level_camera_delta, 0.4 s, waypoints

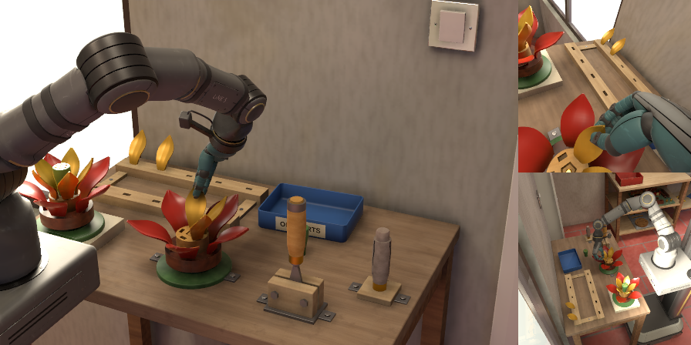R -117 665 1309, -36 89 -28, -4 29 96, 1, tips 15 33 103, 18 48 104, 4 45 101. Base. Camera 1592, -1 43 90, 100 1 0

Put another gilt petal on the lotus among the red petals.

R501491504500500500507t500496500i500503500m500503500 B500500500
